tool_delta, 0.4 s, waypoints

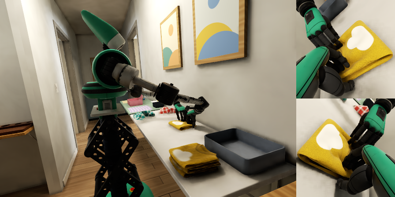R 281 388 1010, -2 100 9, -29 -9 95, 31, tips 15 24 124, 21 69 125, 4 70 125, -13 70 122, -28 73 109. L 234 388 1138, 5 99 -9, -36 10 93, 32, tips 15 -23 124, 21 -70 126, 4 -70 125, -13 -70 122, -27 -73 109. Base. Camera 408, -1 16 99, 100 9 0

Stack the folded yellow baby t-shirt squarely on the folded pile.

R499504503501500500487t500506500i500493500m500493500r500490500l500491500 L500495504499500500486t500495500i500510500m500508500r500510500l500508500 B500500500
